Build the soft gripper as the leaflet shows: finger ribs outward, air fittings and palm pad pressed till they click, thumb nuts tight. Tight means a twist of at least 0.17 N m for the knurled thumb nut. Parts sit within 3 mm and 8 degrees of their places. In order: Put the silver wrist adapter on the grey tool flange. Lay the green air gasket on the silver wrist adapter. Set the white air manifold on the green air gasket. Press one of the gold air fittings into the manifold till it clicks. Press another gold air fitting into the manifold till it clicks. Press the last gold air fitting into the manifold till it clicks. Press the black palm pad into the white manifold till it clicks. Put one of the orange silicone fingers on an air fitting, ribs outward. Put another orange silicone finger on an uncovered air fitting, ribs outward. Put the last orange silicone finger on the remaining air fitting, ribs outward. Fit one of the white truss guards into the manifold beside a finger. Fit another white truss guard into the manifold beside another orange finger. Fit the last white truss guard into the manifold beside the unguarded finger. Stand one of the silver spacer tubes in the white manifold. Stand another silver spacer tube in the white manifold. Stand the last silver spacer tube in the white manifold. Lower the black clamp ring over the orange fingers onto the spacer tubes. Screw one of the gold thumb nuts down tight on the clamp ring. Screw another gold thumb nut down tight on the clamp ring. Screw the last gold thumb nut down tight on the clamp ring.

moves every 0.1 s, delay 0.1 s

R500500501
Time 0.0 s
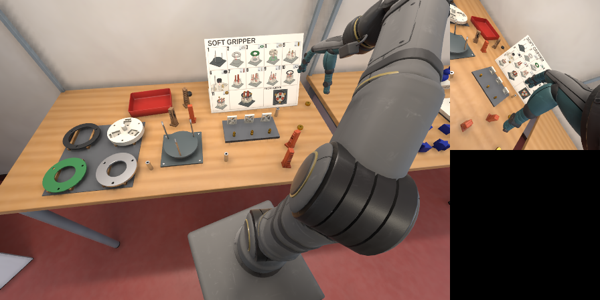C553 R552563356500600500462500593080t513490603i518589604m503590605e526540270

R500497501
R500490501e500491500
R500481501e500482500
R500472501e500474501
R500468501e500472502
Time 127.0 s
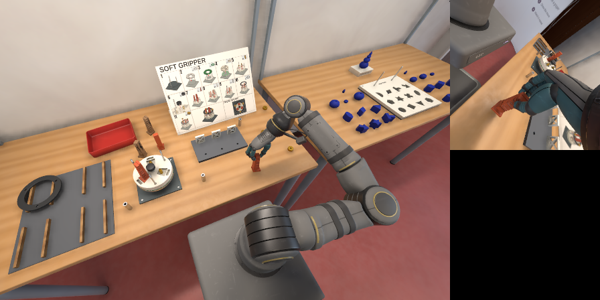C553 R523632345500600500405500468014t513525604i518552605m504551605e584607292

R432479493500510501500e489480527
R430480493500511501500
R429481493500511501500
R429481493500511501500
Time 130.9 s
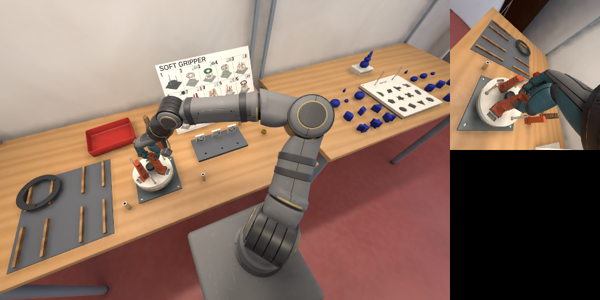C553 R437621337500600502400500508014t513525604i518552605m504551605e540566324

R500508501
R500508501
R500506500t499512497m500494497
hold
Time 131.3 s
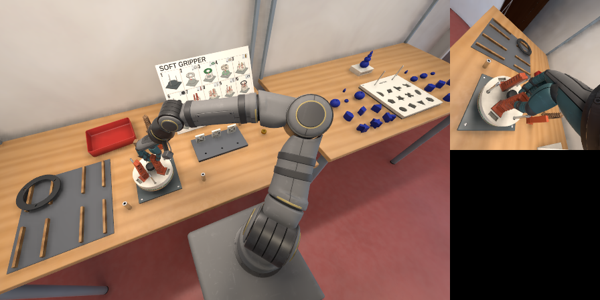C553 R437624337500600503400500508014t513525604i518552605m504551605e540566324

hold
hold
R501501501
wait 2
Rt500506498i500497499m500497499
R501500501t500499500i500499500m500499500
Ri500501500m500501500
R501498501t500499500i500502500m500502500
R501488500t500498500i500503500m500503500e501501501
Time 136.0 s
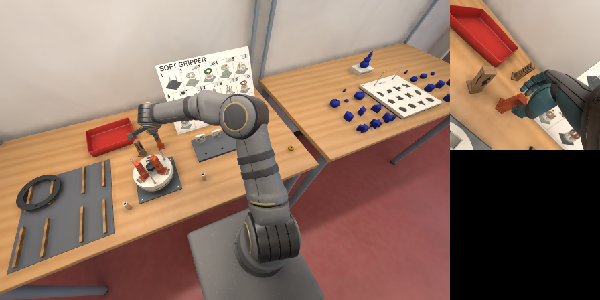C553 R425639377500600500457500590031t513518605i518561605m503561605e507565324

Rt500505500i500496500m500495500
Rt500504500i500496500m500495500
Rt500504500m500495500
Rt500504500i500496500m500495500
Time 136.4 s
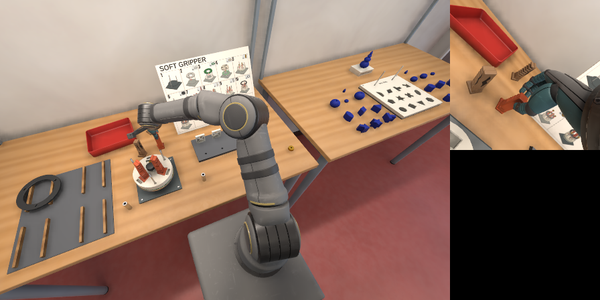C553 R425639377500600500457500590019t513523605i518556605m503555605e507565324

Ri500496500m500495500
Rt500499500m501500500
Ri500496500
Rt500506499i499499500m500498499
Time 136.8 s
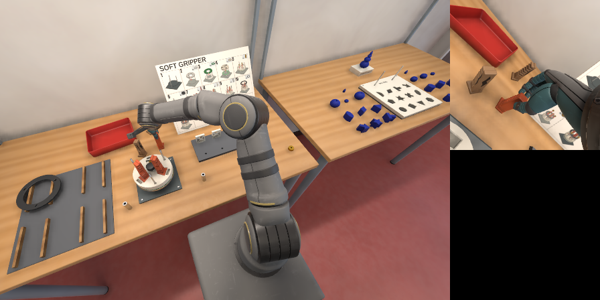C553 R425639377500600500457500590017t513523605i518552605m504553606e507565324

Rt501512497i499497499m500496499
Rt501516496i499495498m500494498
Ri500493498
Rm500494498
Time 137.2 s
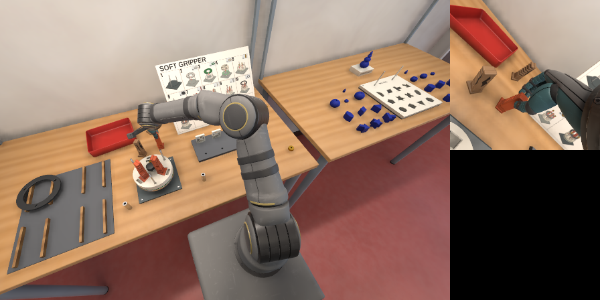C553 R425639377500600500457500590014t513526605i518553605m504552606e507565324

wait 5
R501498500
R501487498
R501473493
R501460480500501500500
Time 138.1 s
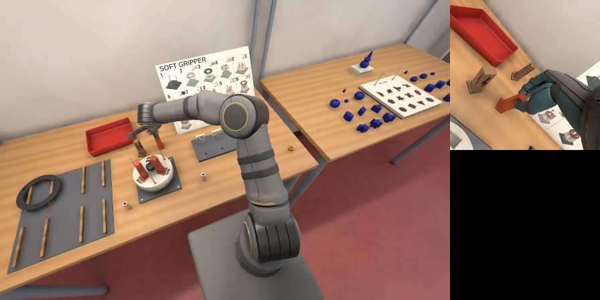C553 R425638377500600500457500590014t513526605i518553605m503552606e507564324

R502454466500502500500e510474478
R502452453499503500500
R502452446499503500500
R502454443499503499500
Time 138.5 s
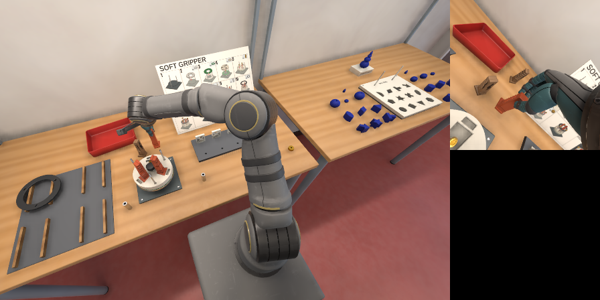C553 R426625368499600500458499591014t513526605i518553605m503552606e510557318

R502458444500503499500
R502476453
R502494465
R502505480499501500500
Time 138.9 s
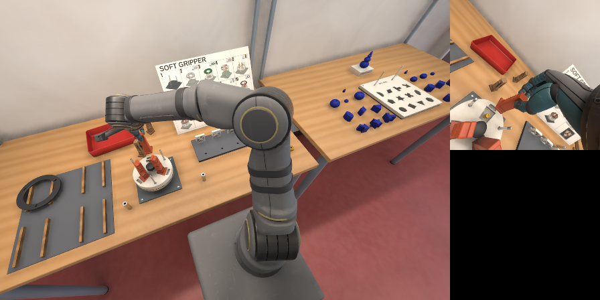C553 R426611351500600501461499592014t513526605i518553605m503552606e512548306

hold
hold
Rt500512496i499493497
hold
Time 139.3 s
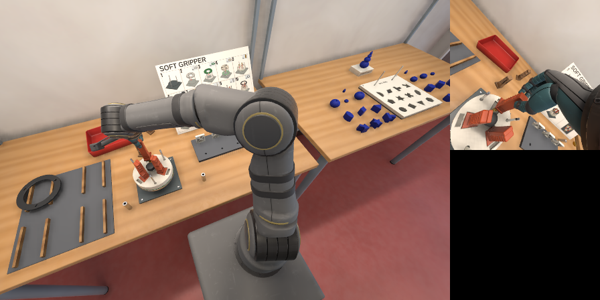C553 R426613345500600500462500593014t513526605i518553605m503552606e513546303

hold
hold
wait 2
R500504500500499499500
R500508500501498499500e499503505
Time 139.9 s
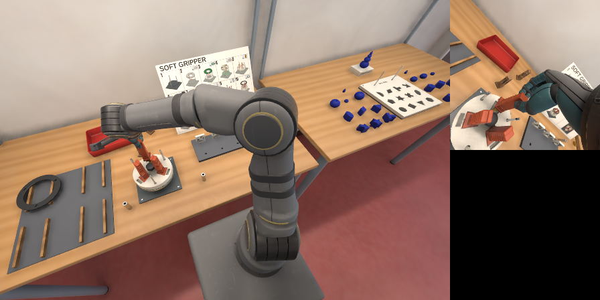C553 R426613345500600500462500593014t513526605i517552605m503552606e513546303

R501511501501497498500
R501512501502497499500
R501511501501498499500
R501511501
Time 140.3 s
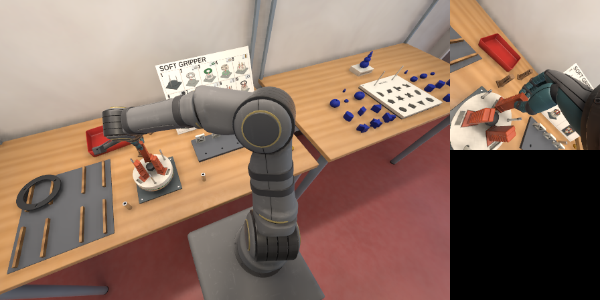C553 R426616345501600501460500591014t513526605i517552605m503552606e512547304

R501510501
R501509501
R500508501t499512496i500493498m500493497
R500508500
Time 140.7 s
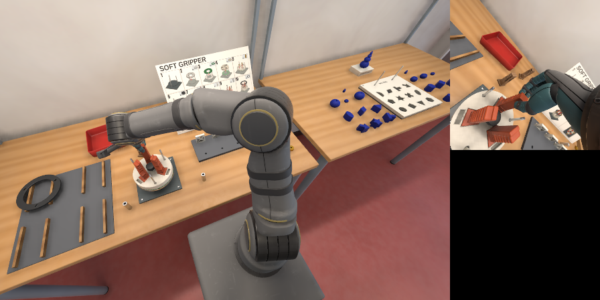C553 R426619346502600502459499591014t513526605i517552605m503552606e511548305

R501509500
R501509500
R501509501
R501508501
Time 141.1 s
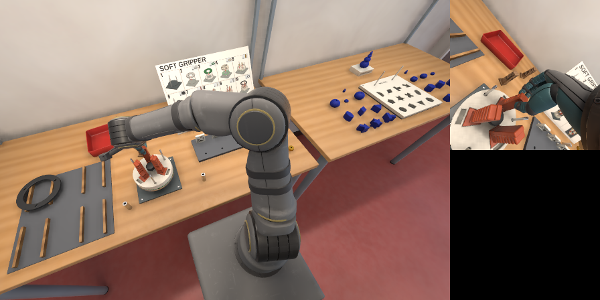C553 R426622346502600502459499591014t512525604i517552605m503552605e511548306

R501506501
hold
hold
hold
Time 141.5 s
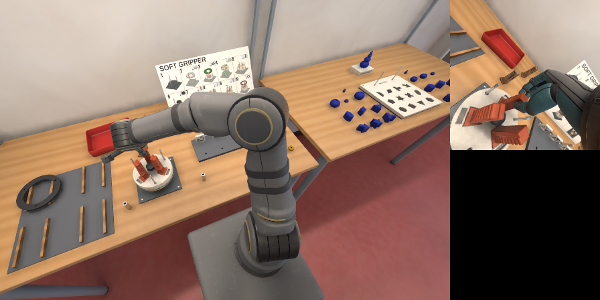C553 R426624346502600502459499591014t512525604i517552605m503552605e510548306

hold
R500500501t500507498i500497499m500497499
Rt500501500i500500501m500499500
Rt500499500i500501500m500501500
R501498501t500499500i500502500m500502500
R501489501t500498500i500502500m500503500
R502478501t500498500i500503500m500503500
R505469503500503500500t500495500i500505500m500506500
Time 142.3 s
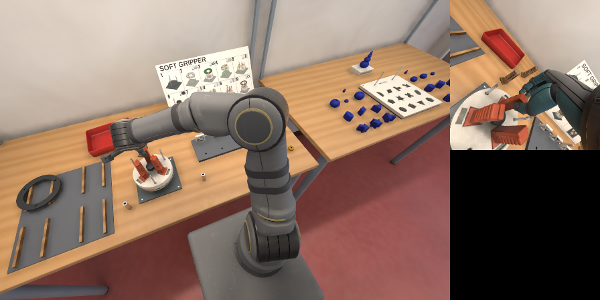C553 R426624346502600501459499591018t512523605i517554605m503554605e510548306

R510467507500506500500t501496500e508494490
R517472513500512500500m501504500e508494491
R524480518500518500500t501499500
R528488521500522500500i500501500
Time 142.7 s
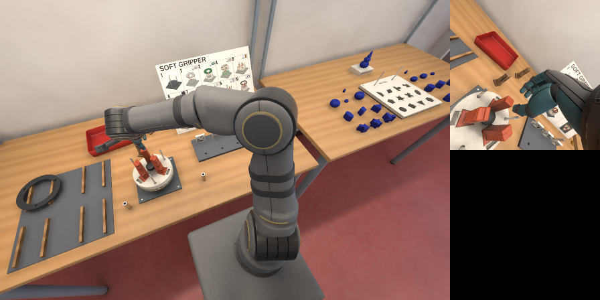C553 R429614347502600502464499593027t512519605i517558605m503559605e513546303

R530493522500523500500
R531495523500523500500
R531496523500523500500
R531496522500524500500
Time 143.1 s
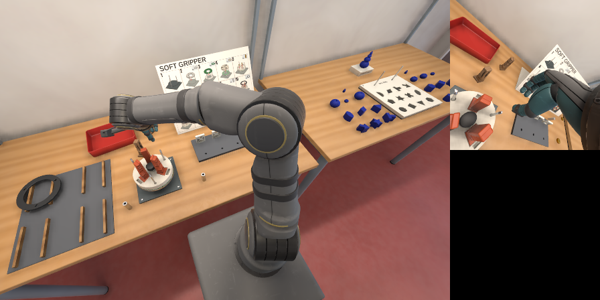C553 R438611354502600501488499599028t513518605i517559605m504560605e514545300

R530495522500524500500
R531495522500523500500
R531496523500523500500
R529496521500521500500e502504508
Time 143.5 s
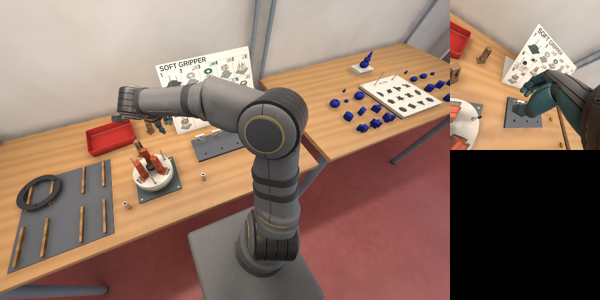C553 R449609362502600500517500599028t513518605i517559605m504560605e514545300

R525497518500519500500
R517498512500513500500
R509499507
hold
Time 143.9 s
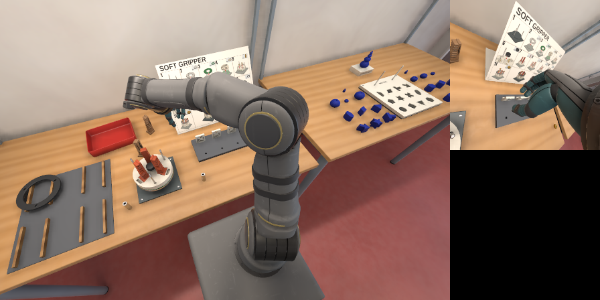C553 R456608367501600500535500594028t513518605i517559605m504560605e515546302

hold
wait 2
Rt500497500i500505501m500497498
Rt500489501i499514502m500486489
Rt500478500i497523500m501477473
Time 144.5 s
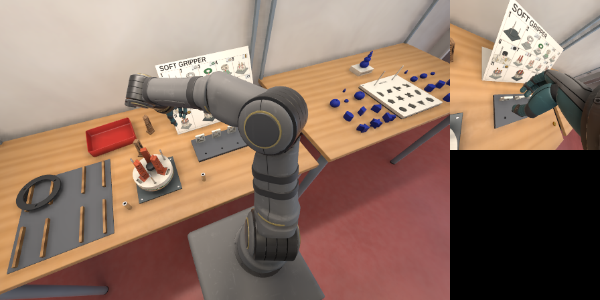C553 R456608368501600500537500593030t513517605i517562606m504558604e515546303

Rt500475499i495524498m501480464
Rt500480498i496517497m501490472
Rm501499483
Rm500500493
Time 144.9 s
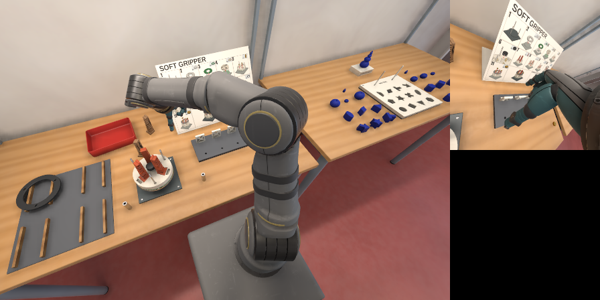C553 R456608367501600500537500593057t512492604i513588604m505536568e515546303

Rm500500496
R502501501500501500500t500507501i500498501m500500498
R508508506500506500500t500513501i500492501
R516516512500512500500t500515501i500489501
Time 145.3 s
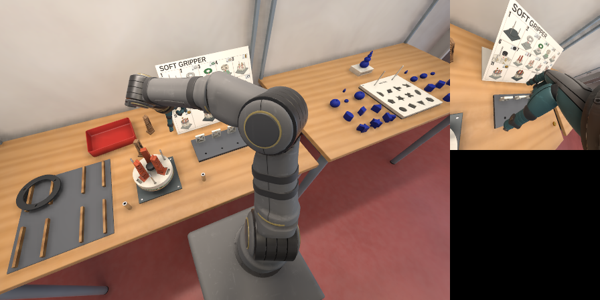C553 R456608368501600500537500593056t513493604i513588604m505536563e515546303

R523523518500518500500t500506500i500489500
R528527521500521500500t500505500i500494500
R530529521500522501500i500498500
R530530521500522501500t500508500i500494501m500500499
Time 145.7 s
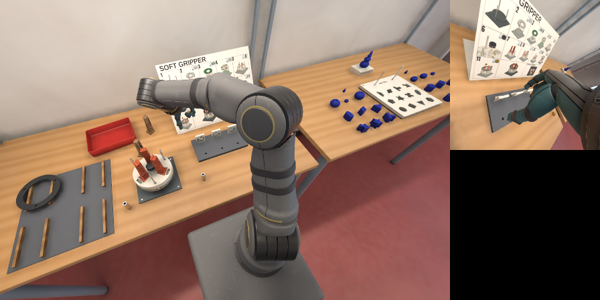C553 R463616373501600500554500584040t513504604i513576605m505537563e514548307

R531530522500523500500t500501500i500497500m500500499
R530529522500523500500t500506500i500492500
R529529522500523500500t500498500i500500499m500500501
R529528521501522500500i500501500m500500501e501519523
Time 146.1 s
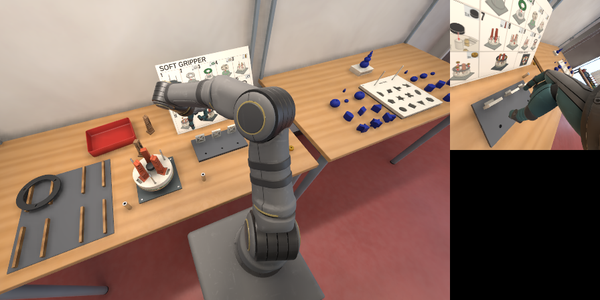C553 R473625380500600499574500568032t513509605i513570605m505537562e514552313

R528527520501521500500
R527526519501520500500
R524524517500518500500
R521521515500516500500
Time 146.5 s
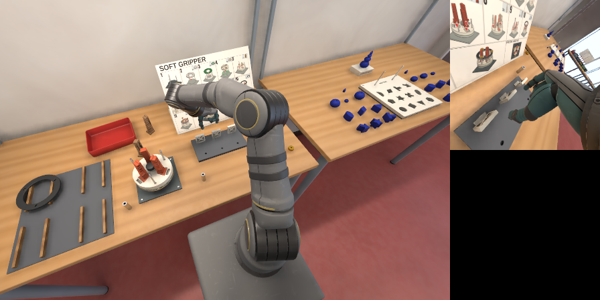C553 R483635387500600500589500546035t513506605i513572605m505537563e514560322

R515514510
hold
hold
R501501501500501500500
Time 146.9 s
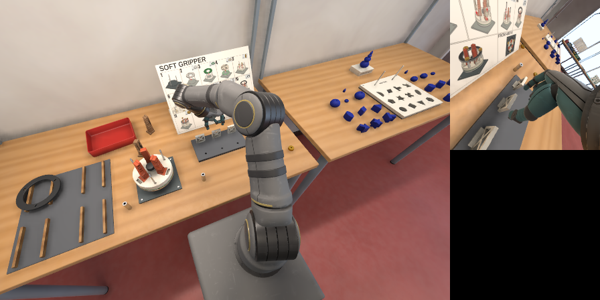C553 R486638389500600500592500538035t513506605i513572605m505537563e514562324

hold
hold
hold
hold
Re509505505
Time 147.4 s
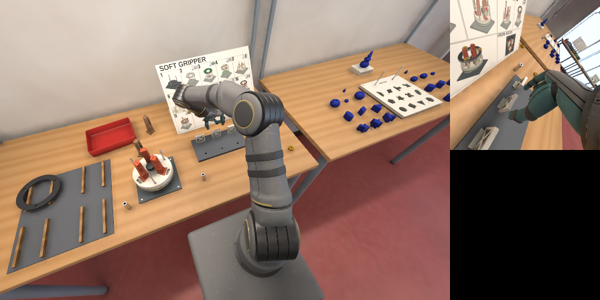C553 R486639389500600500593500538035t513506605i513572605m505537563e513563324

Re517511511
Re524517515
Re525521517
Re525525517
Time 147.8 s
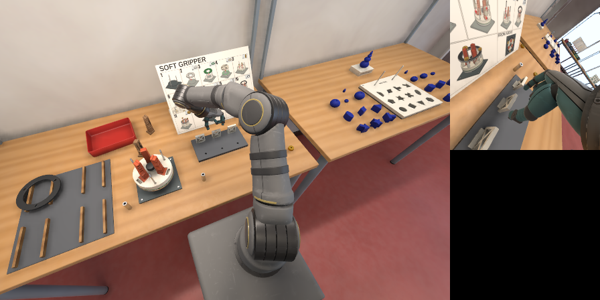C553 R486639389500600499593500538035t513506605i513572605m505537563e519567328

Re524528517
Re522530515
R501499500e516524511
hold
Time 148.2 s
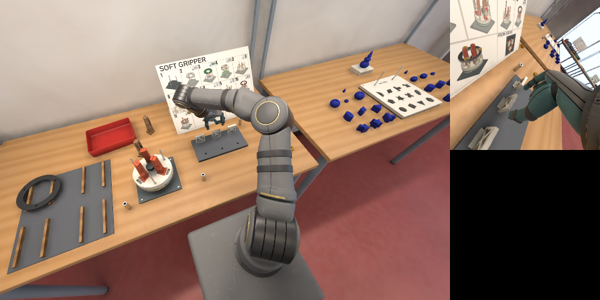C553 R486639389500600499593500538035t513506605i513572605m505537563e525574332

hold
hold
hold
R501507501
R501514502501500500500
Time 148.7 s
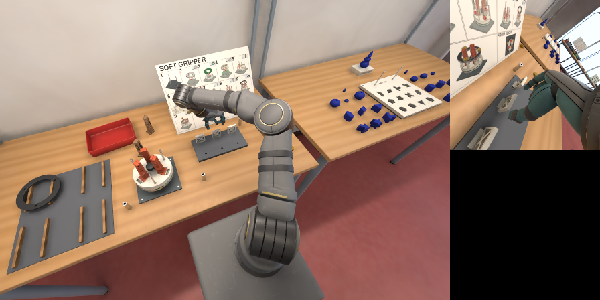C553 R486639389500600500593500538035t513506605i513572605m505537563e527578334

R501520502
R501521501
R501518500
R501514500
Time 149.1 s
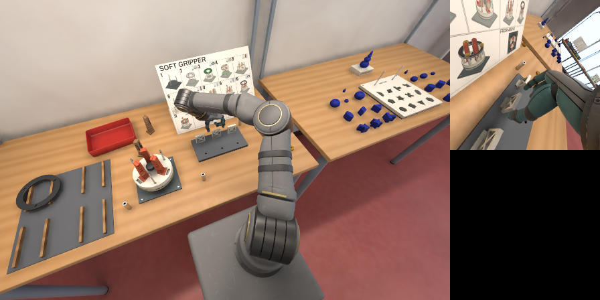C553 R487644390500600500593500538035t513506605i513572605m505537563e527579335

R500509500
hold
hold
hold
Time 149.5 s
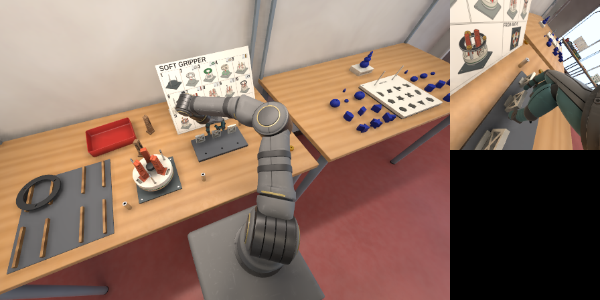C553 R487648390500600501593500538035t513506605i513572605m505537563e527581335

hold
Rt500505500i500495500
hold
Ri500495500
Rt500504500i500495500
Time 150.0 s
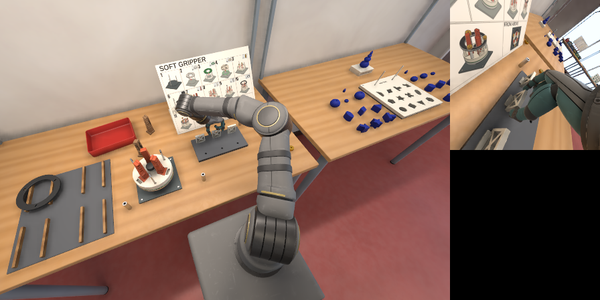C553 R487648390500600500593500538030t513510605i513568605m505537563e527581335

Rt500504500i500495500
Ri500495500
Rt500504500i500495500
Rt500501500i500499500
Rt500505499i500495499m500500499
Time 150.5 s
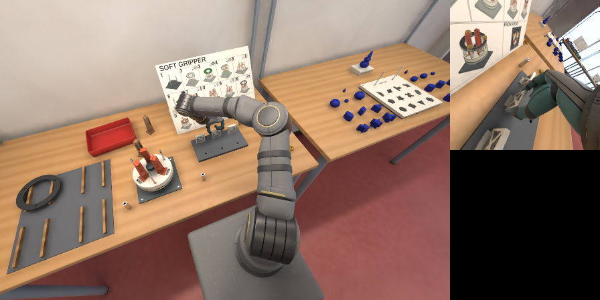C553 R487648390500600500593500538023t513514604i513563605m505537562e527581335

Rt500509499i501491499m500500497
hold
Rt500510498i501490498m500500497
Rt501510498i501489498m500500497
hold
Ri501490498m500500497
hold
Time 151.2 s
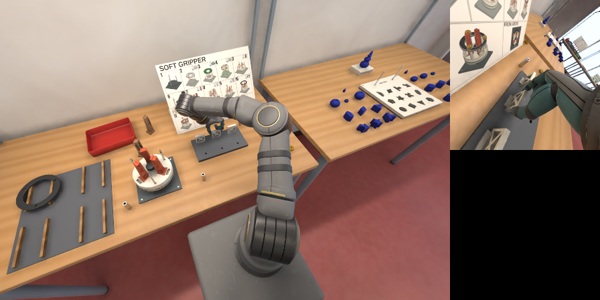C553 R487648390500600501593500538022t513514604i513562605m505537557e527581335

hold
Rm500500498
R500493500
R500482500e502495498
R497469495500498500500m500501498
R491460487500493500500e501473487
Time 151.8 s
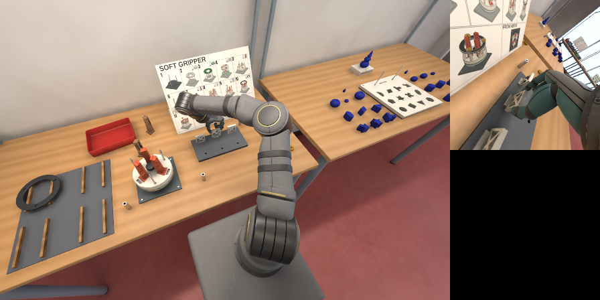C553 R486645390500600500593500538022t513514604i513562605m505537555e527580335

R482455476500487500500
R475454466500481500500
R470456459499478500500
R467459456499476500500
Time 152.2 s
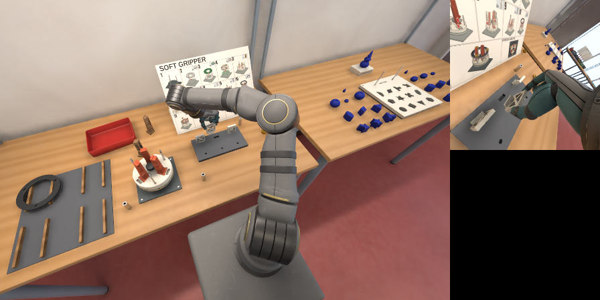C553 R481631382500600501586500551023t513514604i513562605m505538553e527571330

R466463455499475500500e502476482
R466468454500474500500e502481484
R466473454500474500500e501485487
R466477455500474500500e499487488
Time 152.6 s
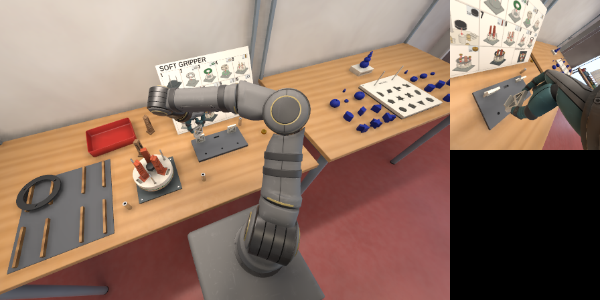C553 R470619367500600501569500573023t513514604i513562605m505538553e528562324

R466482455499474500500e496490491
R466488455499475500500e495493493
R466493454499475500500e493495496
R466497454500474500500e490497498
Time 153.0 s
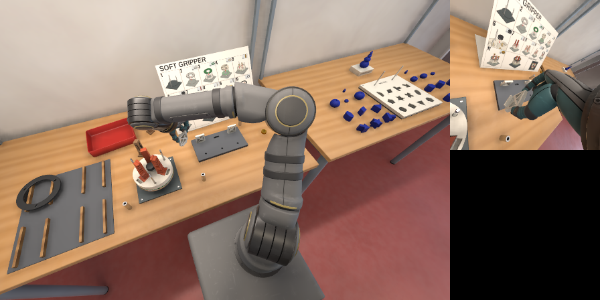C553 R459614353500600500545500589023t513514604i513562605m505538553e527558321

R468504457500475500500e489499500
R471512461500478500500e487502502
R477522470499483500500e487504505
R485530482e488506507
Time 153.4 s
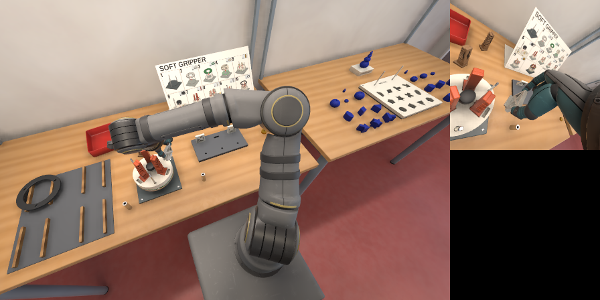C553 R448616339500600501520499598023t513514604i513562605m505538553e524558320

R491534493e489508508
R494535499
R495529501
R497518501
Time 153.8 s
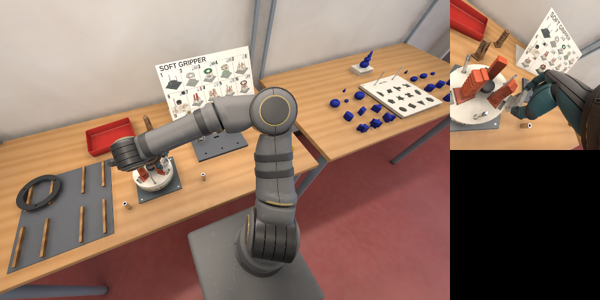C553 R445627336500600500514500599023t513514604i513562605m505538553e518560323

hold
hold
hold
hold
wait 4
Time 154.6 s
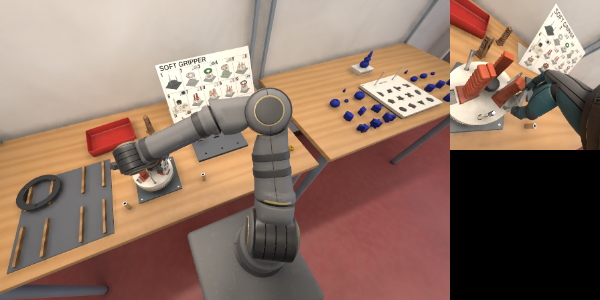C553 R444629336500600500514500599023t513514604i513562605m505538553e518561323

R500503501500499501500
R500506501
R500509501
R500509501
R501509501
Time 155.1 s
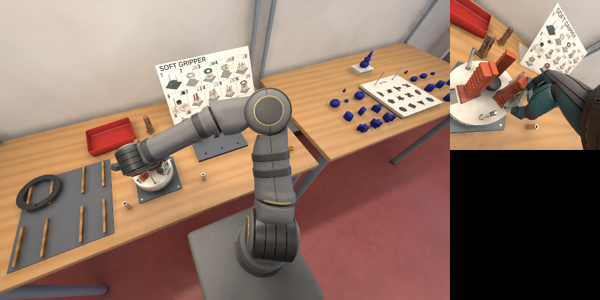C553 R444631336499600500513500599023t513514604i513562605m505538553e518561324

R501508501
R501506501
hold
hold
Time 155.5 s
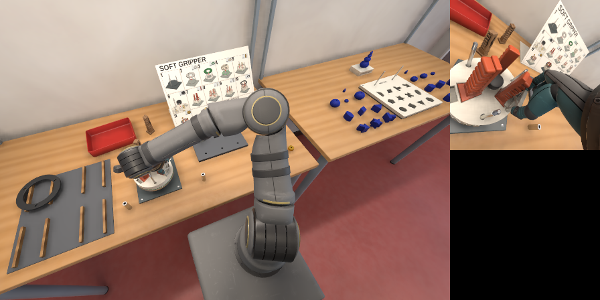C553 R444634336499600500513500599023t513514604i513562605m505538553e517562324

R500500500
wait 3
Rt500508499i501493499
Rt500503500i500497500
Rt500499500i500501500
Rt500499500i500501500
Rt500498500i500502500
Rt500498500i500502500
Rt500494500i500507500m500500501
Rt500493500i500508500m500499505
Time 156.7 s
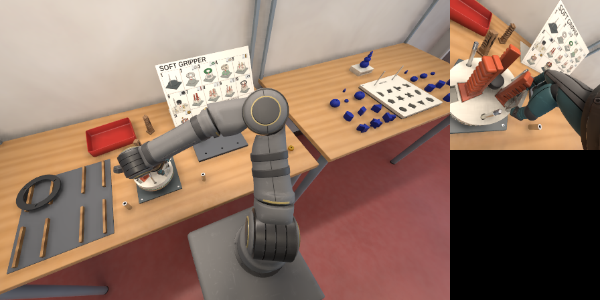C553 R444634336499600500513500599027t513512604i513565605m505538553e517562324

Rt500495500m500500505
Rm500500505
Rm500500505
hold
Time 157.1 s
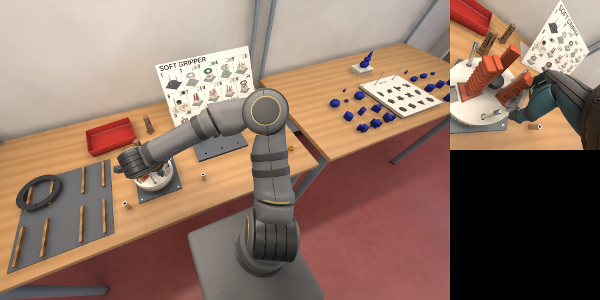C553 R444634336499600500513500599036t513506604i513572605m505537558e517562324

hold
hold
R501497501m500500501
R501488501
R503478503499501501500e509496497
